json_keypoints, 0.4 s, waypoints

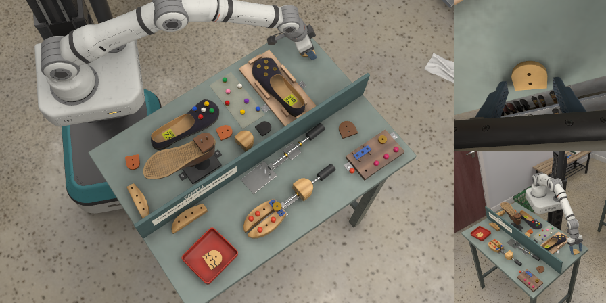R 74 808 19, -5 40 -92, -99 -11 0, 65. Camera 1130 405 1766, -39 3 -92, 17 98 -4
{"arm": {"points": [79.9, 760.2, 128.9, 116.6, 812.8, 18.9, 31.9, 803.2, 19.0]}}

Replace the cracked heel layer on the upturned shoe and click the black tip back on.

{"arm": {"points": [79.9, 760.4, 126.1, 106.2, 811.9, 16.2, 42.4, 804.6, 16.3]}}
